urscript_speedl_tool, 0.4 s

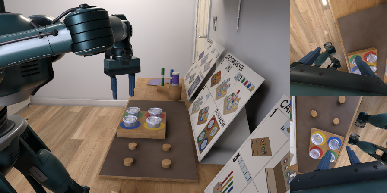R -75 276 815, 1 100 0, -90 1 -43, 49. L -112 263 1065, 0 100 -1, 83 0 -55, 110. Base. Camera 1240, 0 33 94, 100 0 0

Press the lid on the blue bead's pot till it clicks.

speedl(in_tool([0.062, 0.158, -0.064, 0.00, 0.00, 0.00]), a=5) # right
rq_move(19) # right
speedl(in_tool([0.000, 0.000, 0.000, 0.00, 0.00, 0.00]), a=5) # left
rq_move(0) # left
set_base([0.000, 0.000, 0.000])
